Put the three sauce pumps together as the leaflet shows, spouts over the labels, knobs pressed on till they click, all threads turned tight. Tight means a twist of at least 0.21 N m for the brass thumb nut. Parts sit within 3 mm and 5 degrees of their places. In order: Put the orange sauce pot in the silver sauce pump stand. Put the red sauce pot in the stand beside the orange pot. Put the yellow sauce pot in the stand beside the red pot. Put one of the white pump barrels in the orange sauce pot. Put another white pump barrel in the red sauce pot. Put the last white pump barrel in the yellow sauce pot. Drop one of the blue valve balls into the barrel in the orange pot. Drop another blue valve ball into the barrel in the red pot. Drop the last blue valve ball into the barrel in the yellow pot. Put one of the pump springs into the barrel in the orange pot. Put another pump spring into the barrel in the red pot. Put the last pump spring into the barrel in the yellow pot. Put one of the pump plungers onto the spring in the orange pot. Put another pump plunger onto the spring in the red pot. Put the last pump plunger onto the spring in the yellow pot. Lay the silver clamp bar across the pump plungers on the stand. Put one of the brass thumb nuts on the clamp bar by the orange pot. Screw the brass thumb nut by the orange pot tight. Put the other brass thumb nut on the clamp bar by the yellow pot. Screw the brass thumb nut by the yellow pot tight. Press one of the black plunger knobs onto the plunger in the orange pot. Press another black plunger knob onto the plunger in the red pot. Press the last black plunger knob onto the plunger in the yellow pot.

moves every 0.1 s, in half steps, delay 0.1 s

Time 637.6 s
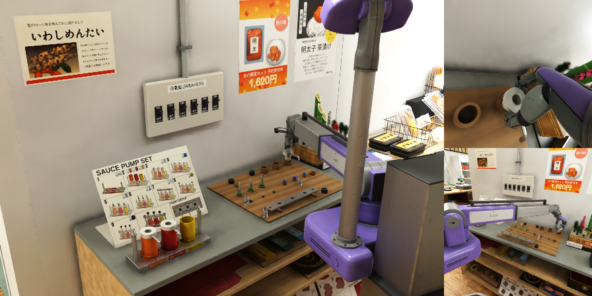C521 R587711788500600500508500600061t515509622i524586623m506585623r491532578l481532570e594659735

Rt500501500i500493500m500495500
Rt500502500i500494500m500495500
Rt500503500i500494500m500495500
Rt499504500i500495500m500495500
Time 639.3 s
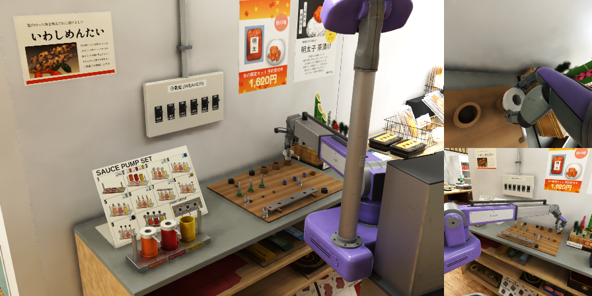C521 R587711788500600500508500600047t516515622i524576623m506577623r492529569l484530560e594659735

R500444496
R496444492
R487452477r500500497l500501499
R474452460
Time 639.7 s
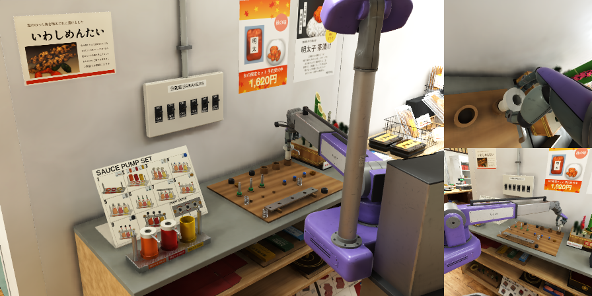C521 R587703788500600500508500600047t516515622i524576623m506577623r492528566l483530558e594651735

R462448438
R452444423
R447442413
R443444409
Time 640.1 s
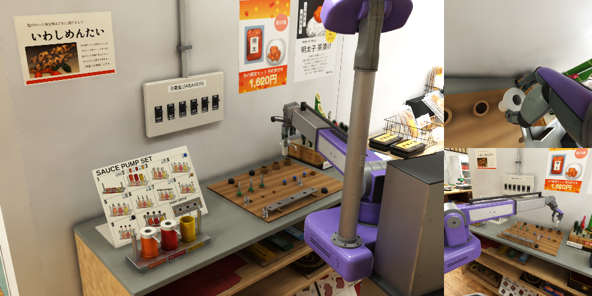C521 R581692777500600501508499600047t516515622i524576623m506577623r492528565l483531556e588642724

R441446406
R439452406
R438456404
R440462404
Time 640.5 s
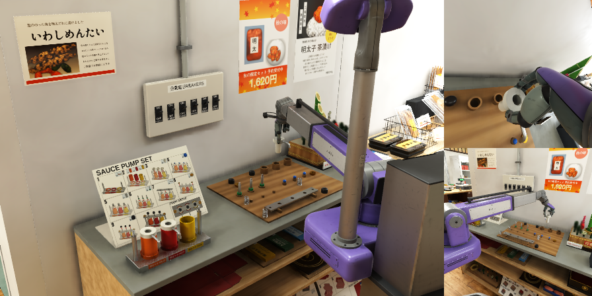C521 R571683762500600501508499600047t516515622i524576623m506577623r492528565l483531556e579634707

R438468402
R438474400
R436482398
R436490400
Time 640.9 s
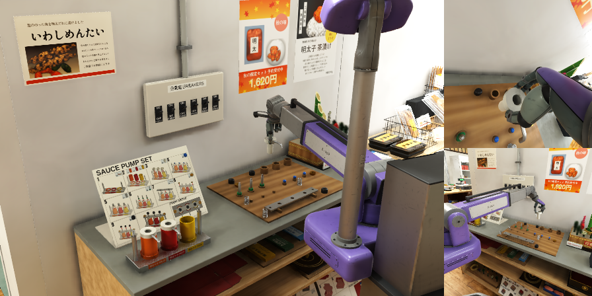C521 R558676743500600501508499600047t516515622i524576623m506577623r492528565l483531556e569629689

R434498398
R436502398
R436502398
R434498398
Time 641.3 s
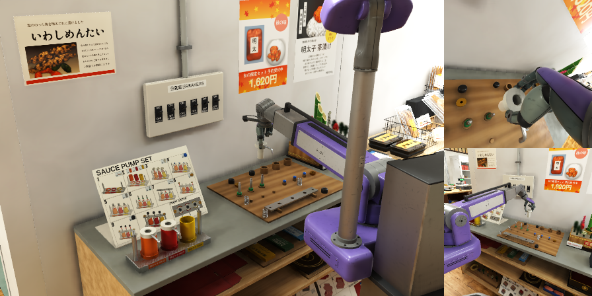C521 R544675721500600501508499600047t516515622i524576623m506577623r492528565l483531556e559629672

R436494400
R436492400
R436490400
R436488400
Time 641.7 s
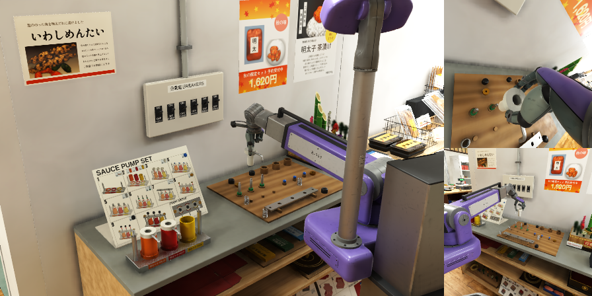C521 R531674701500600501508499600047t516515622i524576623m506577623r492528565l483531556e549629654

R436488400
R436486400
R436484400
R436484400
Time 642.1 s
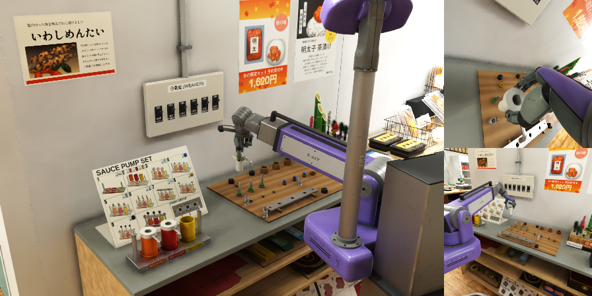C521 R518672682500600501508499600047t516515622i524576623m506577623r492528565l483531556e539627638

R436484402
R434484400
R434488400
R434492400
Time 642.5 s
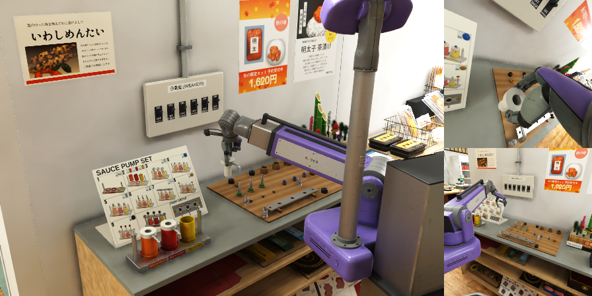C521 R505669662500600501508499600047t516515622i524576623m506577623r492528565l483531556e528625622

R434496400
R434498400
R436504400
R436508398
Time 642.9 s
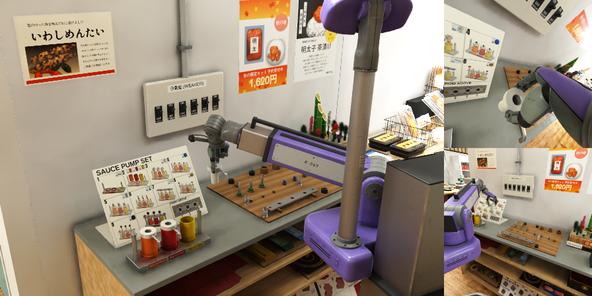C521 R492669643500600501508499600047t516515622i524576623m506577623r492528565l483531556e517624607

R436514400
R436518402
R440528404
R443540411
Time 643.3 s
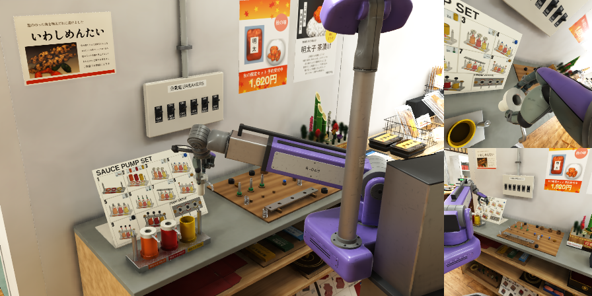C521 R479671623500600501508499600047t516515622i524576623m506577623r492528565l483531556e505626591

R454552427
R467562446
R482570471
R493574488
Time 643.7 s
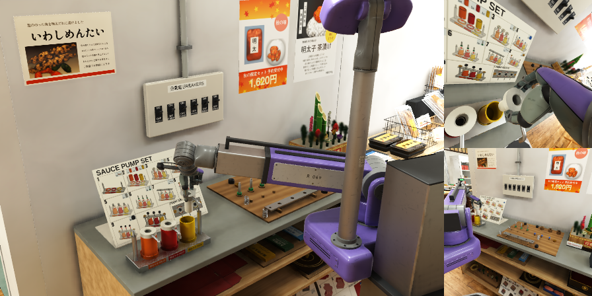C521 R469681608500600501508499600047t516515622i524576623m506577623r492528565l483531556e496634578

R500566498
R504550500
R504528502
R502510502
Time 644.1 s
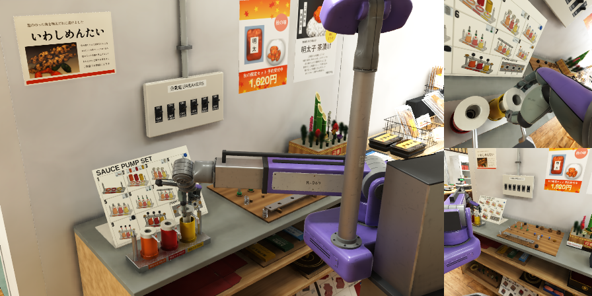C521 R468695606500600501508499600047t516515622i524576623m506577623r492528565l483531556e495645577

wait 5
R502498502
hold
R504498502
hold
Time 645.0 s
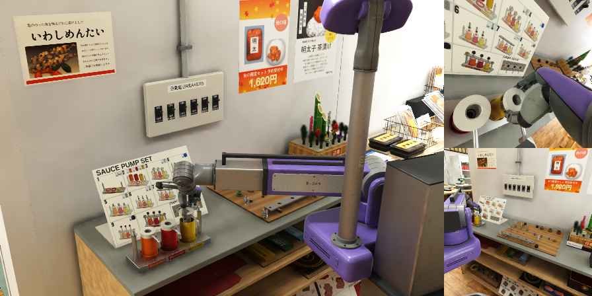C521 R468696606500600500508500600047t516515622i524576623m506577623r492528565l483531556e495646577

hold
hold
R500508500
R502516500500498500500
R502514500
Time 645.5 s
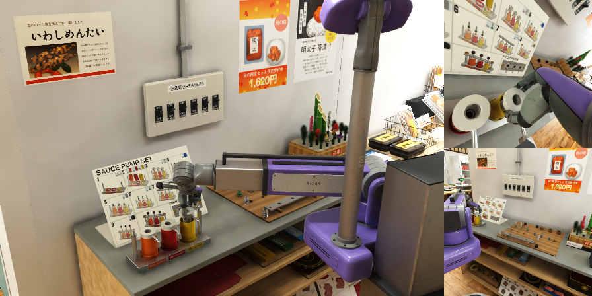C521 R469697607500600500508500600047t516515622i524576623m506577623r492528565l483531556e496647577

hold
hold
hold
R502500500
R502504500
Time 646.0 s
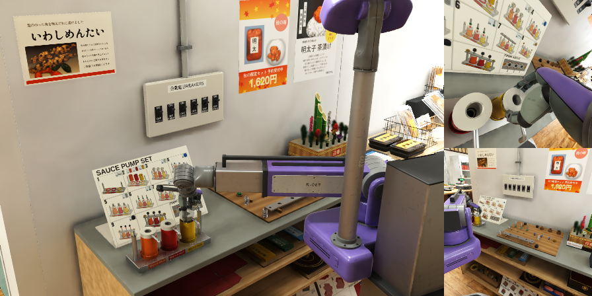C521 R469699606500600500507500600047t516515622i524576623m506577623r492528565l483531556e496648577

R502506500
R502508502
R502508502
R502508500
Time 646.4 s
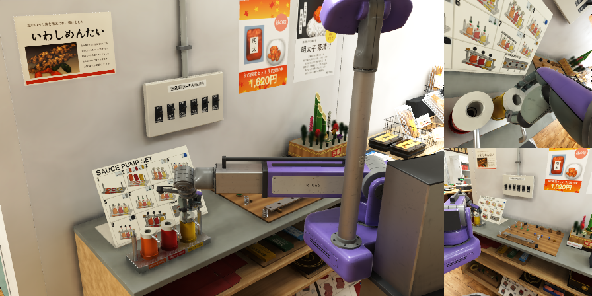C521 R469701607500600500507500600047t516515622i524576623m506577623r492528565l483531556e496650577

R502506500
R502506500t501531491r500501498
R502504500
R502498500
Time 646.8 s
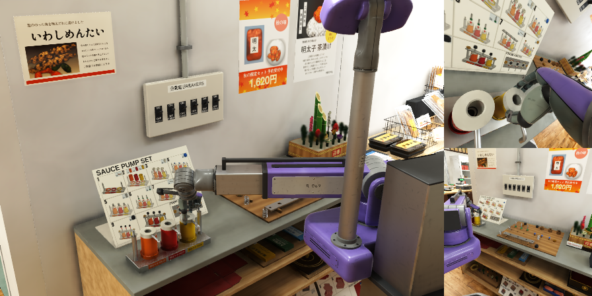C521 R469702606500600500507500600047t516515622i524576623m506577623r492528564l483531556e496651577

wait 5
Rt501529492i498483497m500483496
R502500502t500514497i499492499m500492498
Rt500499500i500501500m500501500r500499500
Rr500500501
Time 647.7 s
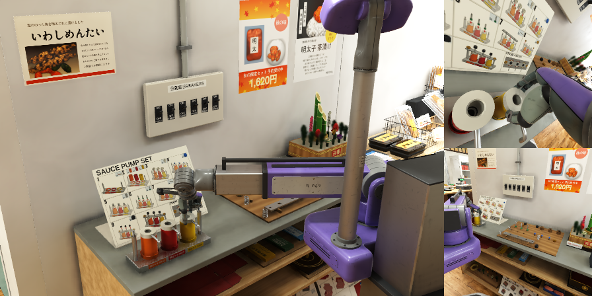C521 R469702606500600500507500600047t515515622i524577623m506578623r492529564l483531556e496651577

R502498500t500499500r500500499
R502494500t500499500i500501500m500501500r500500499
R500486500t500499500r500500499
R500466500t500495500i500506500m500505500r500500501l500500501
R502452500t500494499i500508500m500508500r499501506l500500506
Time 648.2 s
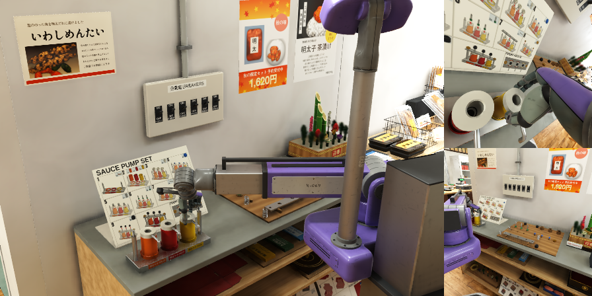C521 R469701607500600500507500600052t516512623i524579623m506580623r493529564l483531557e496650577

R502460500t500494500i500509500m500509500l500499507
Rm500505500r499502510l500501509
Rl500500504
Ri499501500r500502506l500500502
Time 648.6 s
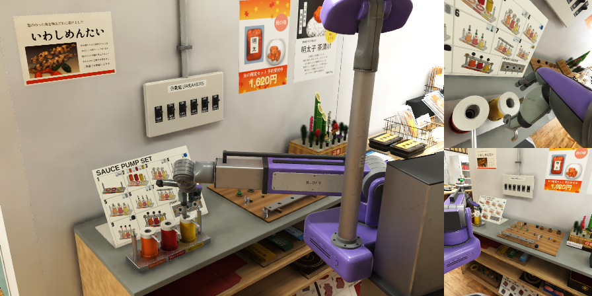C521 R468694606500600500507500600068t515506622i524588623m506589623r492530571l482531563e496645577

Rt500501500r500501503l500501502
Rt499500500i499501500
Rt500497500i498504499m499488498l500501502
Rt500491500i496509497m499468488l500500502
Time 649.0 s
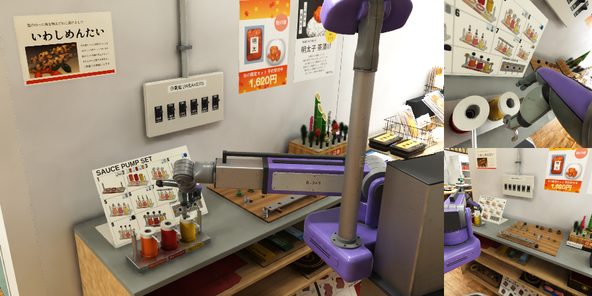C521 R468694606500600500507500600068t515505622i523590623m506589623r492531577l482532567e496645577

Rt500487500i494512497m499455474l500500502
Rt500488499i494510496m501462469l500500503
Rt500492499m501480480l500501503
Rm501491487
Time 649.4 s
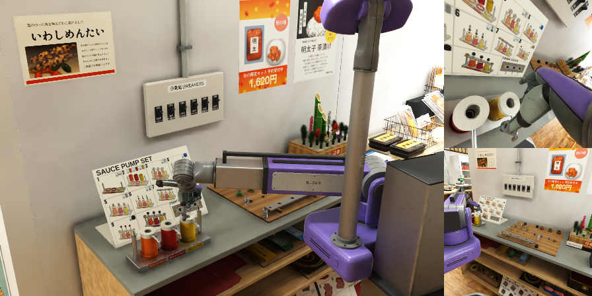C521 R468694606500600500507500600064t515493622i517602619m505542596r492531578l482532569e496645577

Rm500496493
hold
R508494508t500505500i500497501
R517486519t500508500i500494502
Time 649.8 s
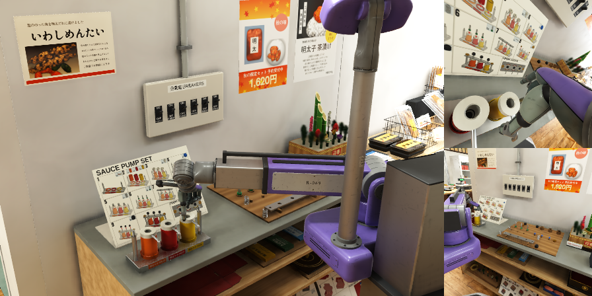C521 R468694606500600500507500600064t515490622i516603619m506536587r492531578l482532570e496645577

R532478538500498500500t500511500i500491502
R547476559500496500500t500511500i500490502
R562478578t500511500i500491502
R569482588500496500500t500511500i500496501
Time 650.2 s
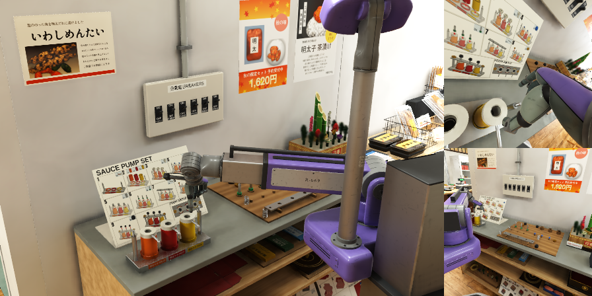C521 R475691615500600500505500600046t515503622i516593621m506536587r492531578l482532570e501642583

R575484595500496500500t500510500i500495501
R576486597500496500500t500507500i499494501
R576488597500496500500t500505500i499491501
R574490597502496500500t500504500i500490500
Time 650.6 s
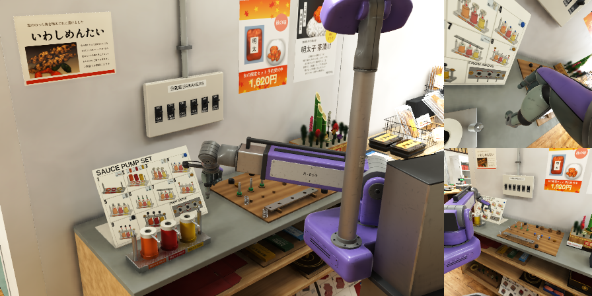C521 R487688631500600499503501600033t515513622i516587622m506536587r492531578l482532570e515640598

R574494599502496500500t500504500i500489500
R572500596t500504500i500490500
R574506597502498500500t500505500i500495500
R574510597502498500500t500506500i500496500
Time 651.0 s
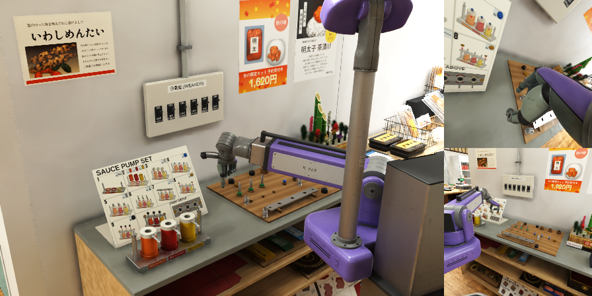C521 R504687653500600499500501600021t515519622i515573623m506536587r492531578l482532570e529639613

R574512597502498500500t500506500i500496500
R575512595502496500500t500499499i500494499
R577510593502496500500t501509497i502484497m501499497r500499497l501499498
R579510593502496500500t500502500i499500500m501500500r499500500l500500501
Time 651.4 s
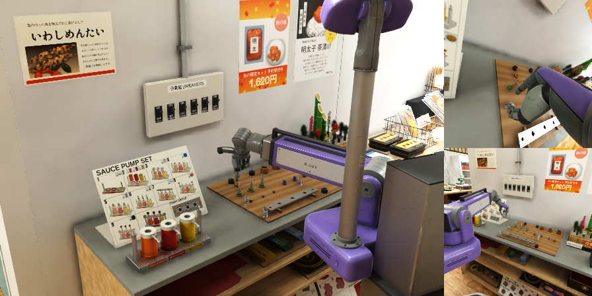C521 R516690669500600500498500600013t515524622i515569623m506536587r492531578l482532570e542641628

R581510593502494500500t500506499i500498500r500500499l501500500
R585510591500492498500t501513497i501490498m500499497r500499497l501500498
R587512587500490498500t500498501i500503501m499501501r500500501l500501501
R589518585502488500500t499496502i499507501r500500501
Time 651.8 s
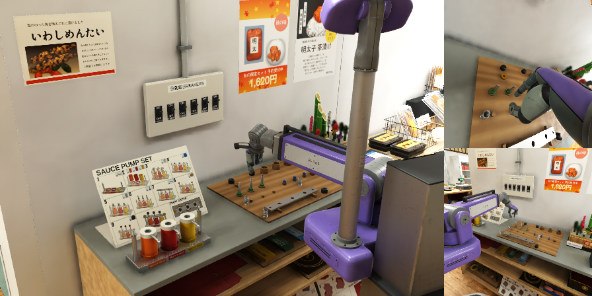C521 R534692689500600499493501600000t516533619i516558621m507535585r492531576l482532569e555643642

R589524581502488500500
R589526579502488500500m500500501
R590530577502486500500i500502500
R590530577502486500500
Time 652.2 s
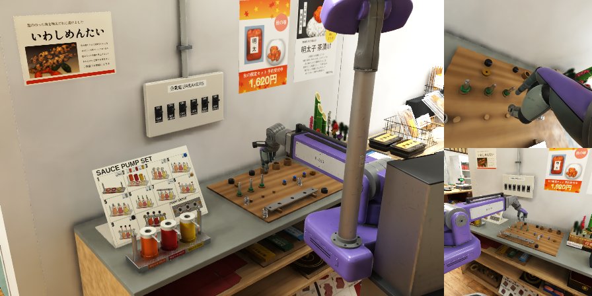C521 R551697706500600499484501599010t515527622i515568623m506536587r492531579l482533570e570646656

R588532575502486500500
R586534575500488500500
R578534567500488500500
R565532554500490500500
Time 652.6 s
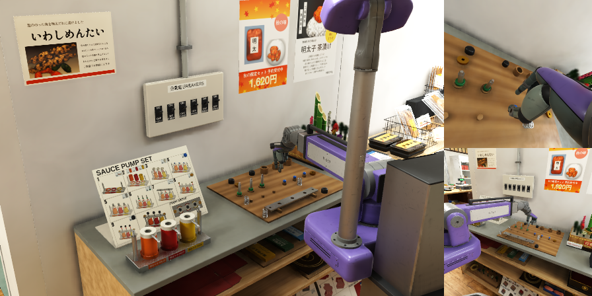C521 R568704721500600499475501597011t515526622i515569623m506536587r492531579l482533570e586652670

R544530535502494500500
R523530517
R510526507
hold
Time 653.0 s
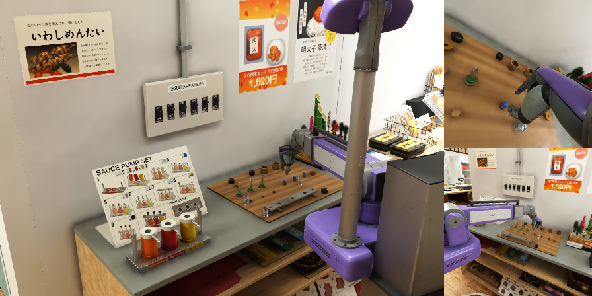C521 R575710727500600500471500596011t515526622i515569623m506536587r492531579l482533570e594657678

hold
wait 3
R500500498
hold
hold
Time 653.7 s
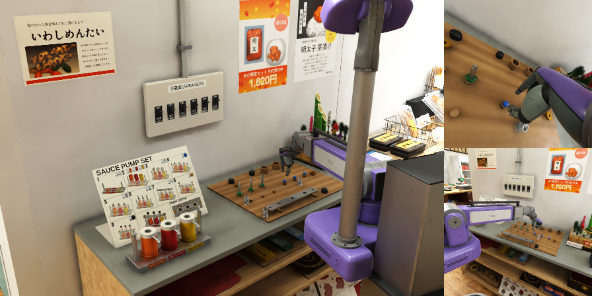C521 R575711727500600500471500596011t515526622i515569623m506536587r492531579l482533570e594659678

R502498498
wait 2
R500512498
R500526498
R500538498
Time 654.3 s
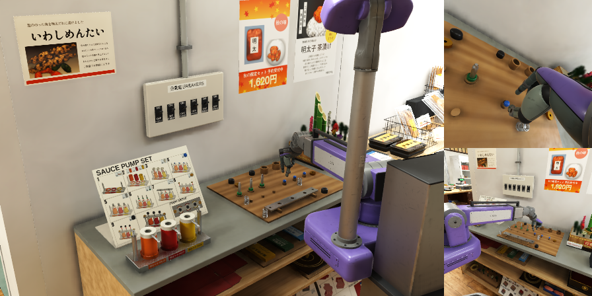C521 R575713727500600500471500596011t515526622i515569623m506536587r492531579l482533570e594659678

R502542500
R502538498
R502528498
R500516498
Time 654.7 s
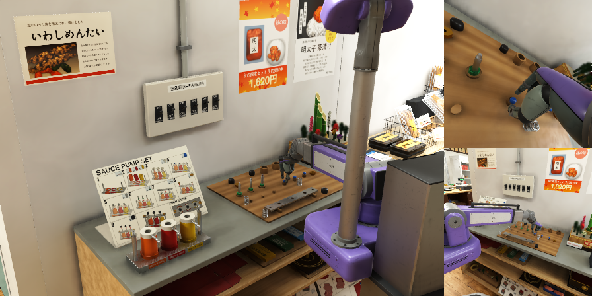C521 R575721727500600500471500596011t515526622i515569623m506536587r492531579l482533570e594666678

hold
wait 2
Rt500505500i500495500
Rt500506500i500493499
Rt500506500
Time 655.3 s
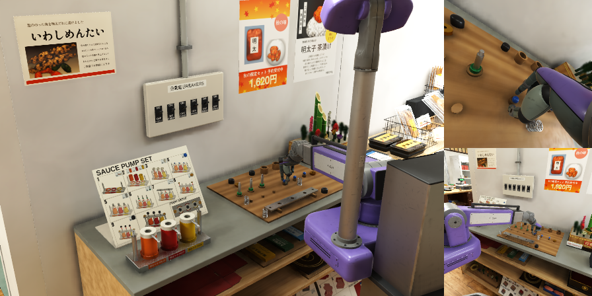C521 R575722727500600500471500596011t515526622i515569623m506536587r492531579l482533570e594668678

Rt500505500i501496500
Rt500505500i500499500
Rt500504500
Rt500502499i500498500r500500499
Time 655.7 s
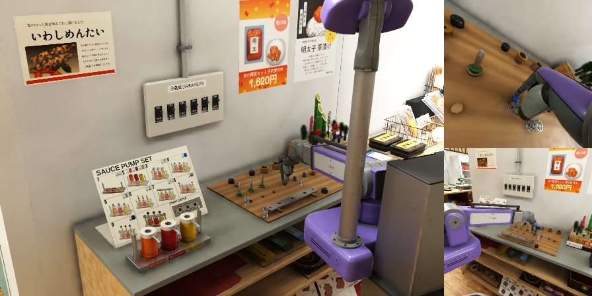C521 R575722727500600500471500596001t515533622i516563622m506536587r492531579l482533570e594668678

Rt501506497i501492498m500499498r500499497l501499499
Rt501507497i501491498m500498496r500499496l501499496
Rr500499496l502499496
Rt501508497i501492498m501498496r500499496l502499496
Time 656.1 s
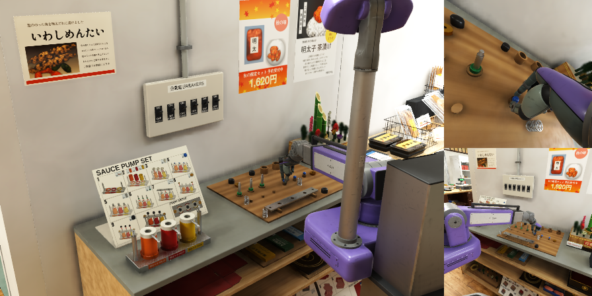C521 R575722727500600500471500596000t515535622i516561622m506535585r492531577l482532569e594668678

Rt501509497m501498496r500499496l502500496
Rm501498496r500499496l501499496
Ri501491498m500499496r500499496l501499496
Rt501509497m500499496r500499496l500499496
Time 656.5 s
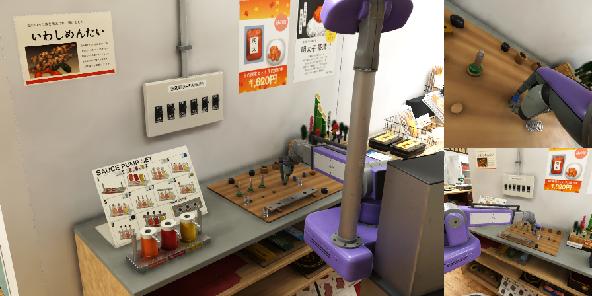C521 R575722727500600500471500596000t515535622i516561622m507533581r492530573l483531564e594668678

Rt501510497m500499496r500499496
Rt501511496i502489497m500499496r500499496l500500497
Rt501512496m500499496r500499496
Rm500500497r500500496l501501498
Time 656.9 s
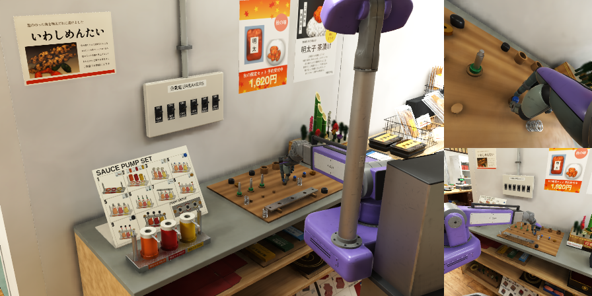C521 R575722727500600500471500596000t515535622i516561622m507532575r492528568l483530559e594668678

Rm500500497
Rt501513496i501488497m500501498
Rt501510497i501491498
Rt500503499i500497499m500500501r500500499
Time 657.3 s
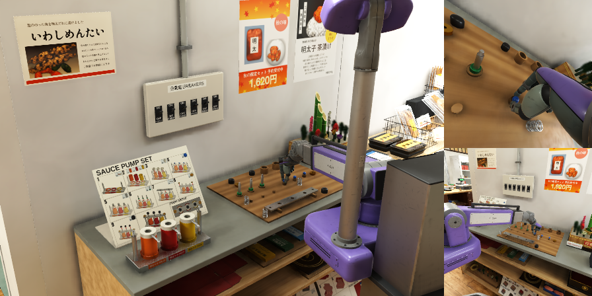C521 R575722727500600500471500596000t515535622i516561622m507532572r492528565l484531557e594668678

Rt500499500i501500500r500500501l500500501
Ri500501500
Rt500499500
Ri500501500
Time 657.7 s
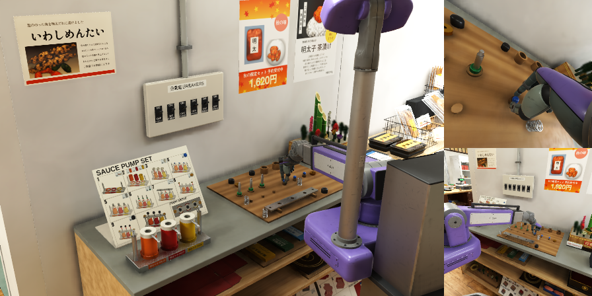C521 R575722727500600500471500596000t514534622i516562622m507532573r492528566l483531557e594668678

Rt501497499i500503500r500500499
Rt501492500i500507501m500501503r500500503l500500504
Rt500493500i499507501m500500506
Ri499504500m499503509r499502506l499501509
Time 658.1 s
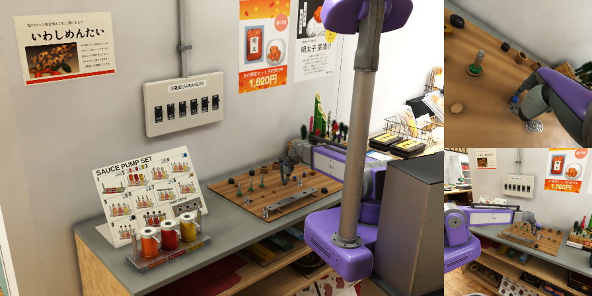C521 R575722727500600500471500596002t515531622i516565622m507532573r492528567l483531558e594668678

Ri499500500r499502506l499500505
Rm500502505r499502506
Rm500501503r500501503l500501502
Rm500501503r500501503l500501506
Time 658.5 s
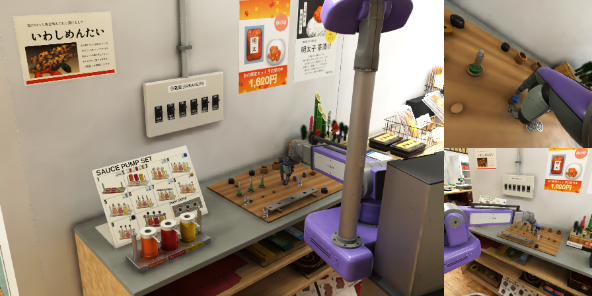C521 R575722727500600500471500596010t515526622i515569623m506534582r491530574l482531565e594668678

Rm500501503
Rm500501503l500501504
R502492498m500501502
R502478500
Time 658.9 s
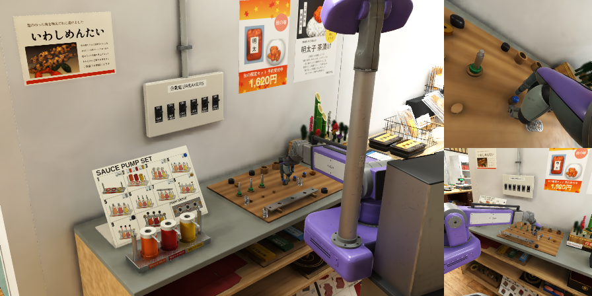C521 R575722727500600500471500596011t515526622i515569623m507535586r491531578l482532570e594668678

R502464500
R502456500
R502458498
R502462500
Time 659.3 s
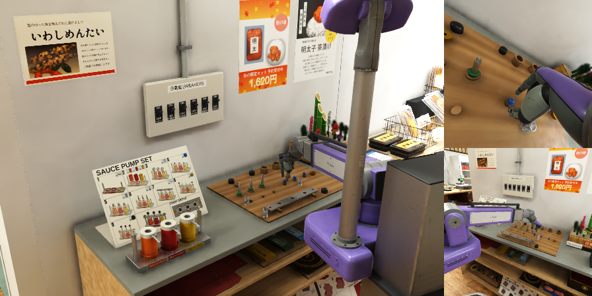C521 R575718727500600500471500596011t515526622i515569623m506536587r491531578l482532570e594663677

R502474498
R500486500
hold
hold
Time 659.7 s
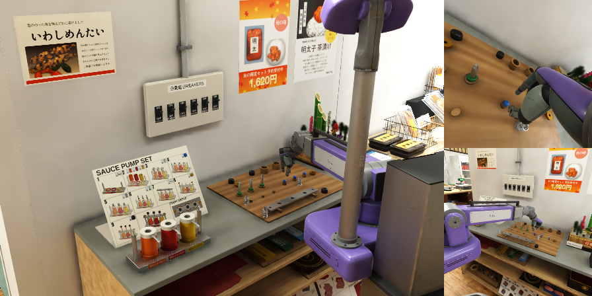C521 R575711727500600500471500596011t515526622i515569623m506536587r491531578l482532570e594659677

R502498498
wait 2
R502514500
R502528500
R502540500
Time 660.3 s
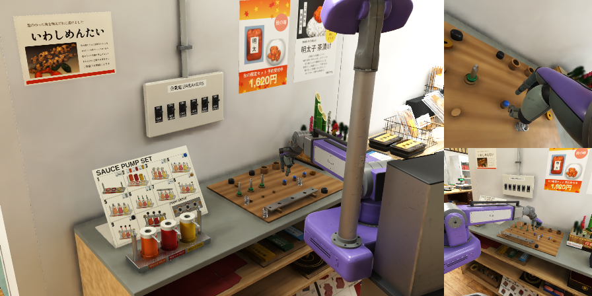C521 R575711727500600500471500596011t515526622i515569623m506536587r491531578l482532570e594659677

R500540500
R500538498
R500528498
R502518498
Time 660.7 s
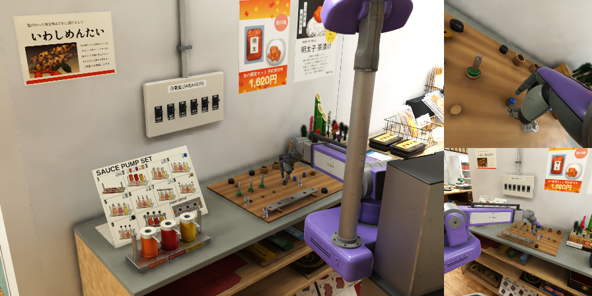C521 R575720727500600500471500596011t515526622i515569623m506536587r491531578l482532570e594666678

hold
hold
hold
Rt500504500i500495499
Rt500505500i501494499
